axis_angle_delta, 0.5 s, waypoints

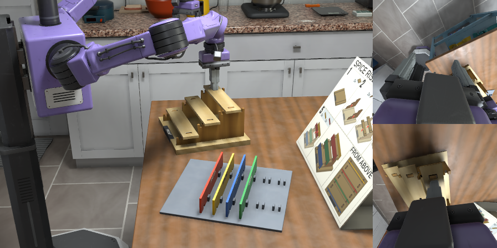R 545 -151 133, 1 0 -100, 99 -12 1, 0. L 582 194 241, 0 0 -100, 50 -87 0, 94. Base. Camera -86 -1545 689, 32 85 -41, 93 -36 -2

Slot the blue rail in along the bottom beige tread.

right position: 0.0 -0.1 1.3; rotation: 0.62 0.78 -0.04 0.3
left position: 0.2 -0.1 0.0; rotation: 0.54 0.84 -0.06 0.1
base: 0.0 0.0 0.0
